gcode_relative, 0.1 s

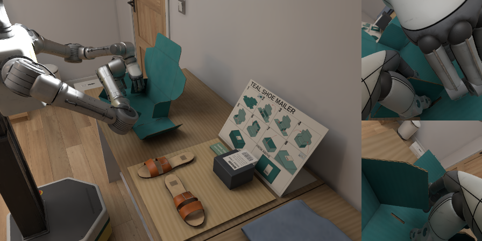R 512 137 52, 26 0 -97, 0 100 0, 39, tips 14 23 134, 25 78 136, 7 78 135, -12 79 132. L 598 137 45, 11 0 -99, 0 100 0, 0, tips 17 -41 133, 24 -55 135, 6 -54 134, -12 -53 131. Base. Camera 163 -1292 857, 37 73 -57, 89 -45 0

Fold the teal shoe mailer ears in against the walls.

T1 G91 G1 X-0.5 Y0.1 Z1.7 A0.0 B0.0 C0.0 S38.1
T2 M100 (thumb) -1.0 0.0 0.0
